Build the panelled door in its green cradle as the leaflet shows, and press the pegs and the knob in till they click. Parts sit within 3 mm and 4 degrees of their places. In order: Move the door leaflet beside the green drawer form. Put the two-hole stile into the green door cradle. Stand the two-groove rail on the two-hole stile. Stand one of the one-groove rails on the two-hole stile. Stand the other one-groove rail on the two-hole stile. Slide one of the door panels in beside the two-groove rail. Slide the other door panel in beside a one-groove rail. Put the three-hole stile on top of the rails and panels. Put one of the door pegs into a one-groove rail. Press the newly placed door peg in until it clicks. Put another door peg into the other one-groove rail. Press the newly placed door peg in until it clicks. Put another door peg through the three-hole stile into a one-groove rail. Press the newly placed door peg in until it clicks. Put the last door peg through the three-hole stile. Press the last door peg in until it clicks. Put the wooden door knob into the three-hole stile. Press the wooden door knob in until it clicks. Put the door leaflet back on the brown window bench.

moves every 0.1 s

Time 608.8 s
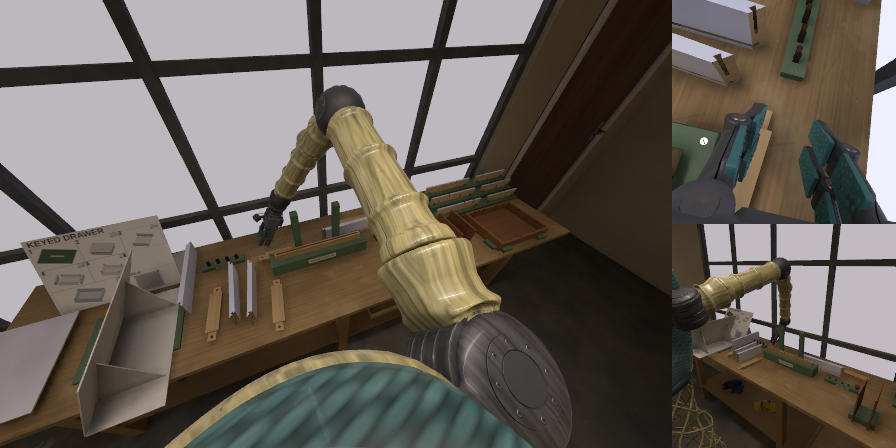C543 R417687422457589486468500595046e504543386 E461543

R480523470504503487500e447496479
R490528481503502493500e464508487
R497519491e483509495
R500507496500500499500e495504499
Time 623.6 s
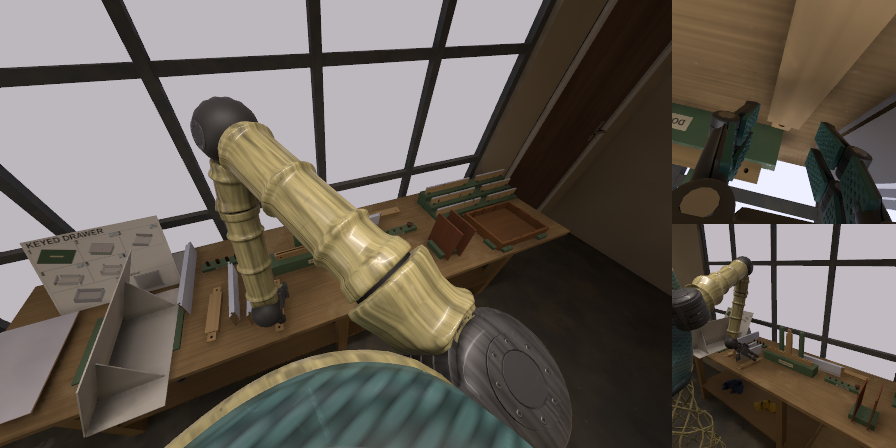C543 R442698363483570569403500476060e452541352 E461543

hold
hold
hold
R497509510
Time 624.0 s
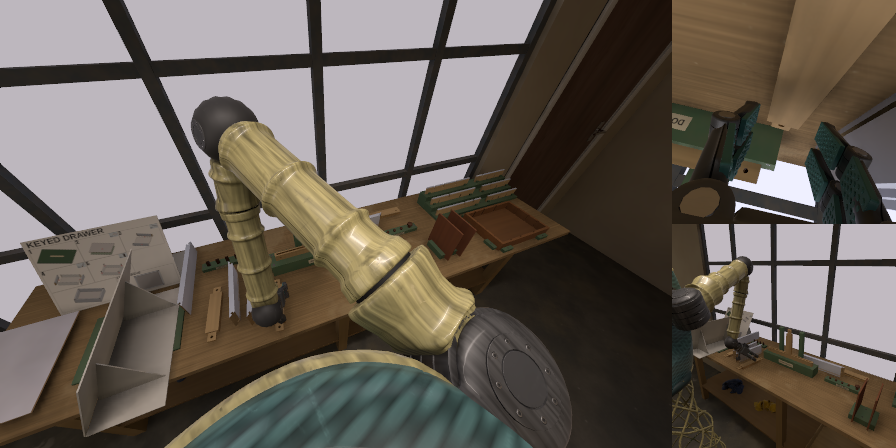C543 R442698363483570569403500475060e452541352 E461543

R494518519
R495517517500499500500
R497509510
R500503503
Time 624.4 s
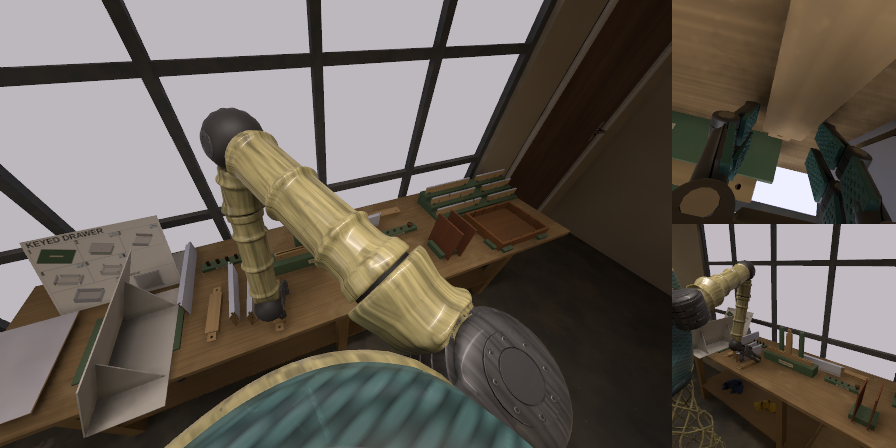C543 R440704370482570569403500475060e453546355 E461543

hold
hold
R499500500500500500460
R499500500500500500460
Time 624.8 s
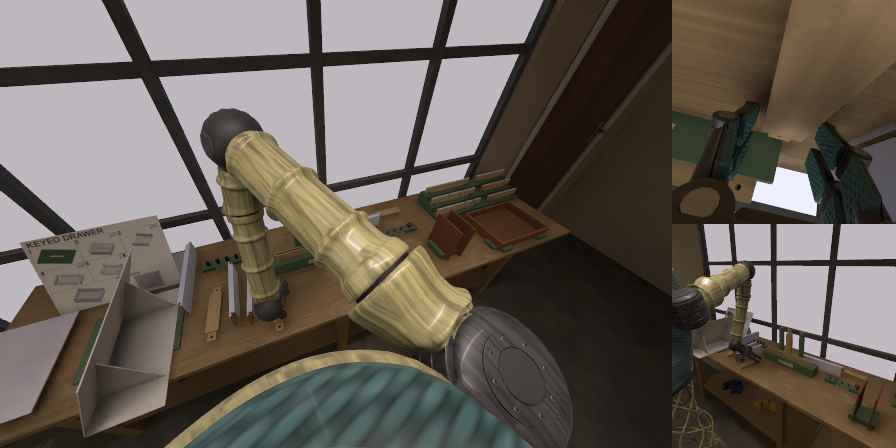C543 R440704370482570569403500475055e453546355 E461543

R500500500500500500460
R500500500500500500460
R500500500500500500490
R500500500500500500490
R500500500500500500490
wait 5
R500492500
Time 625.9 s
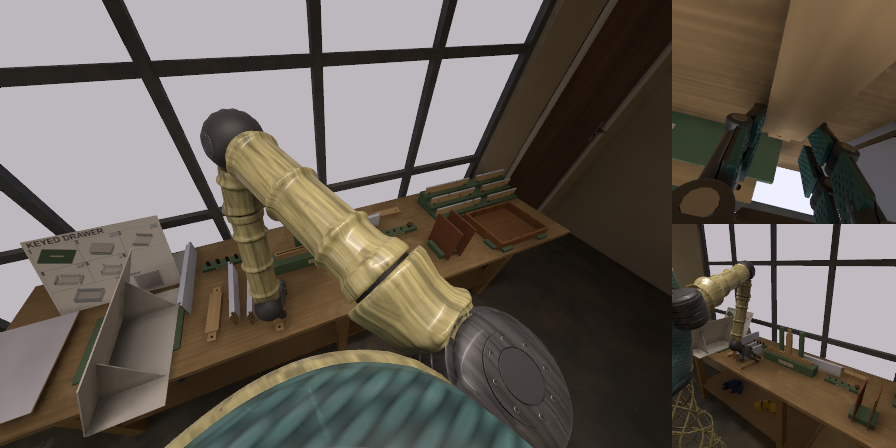C543 R440704370482570569403500475044e453546355 E461543

R500482500500501501500
R502470499499504503500
R505462499498507507500e524465508
R506462501497512512500e536468518
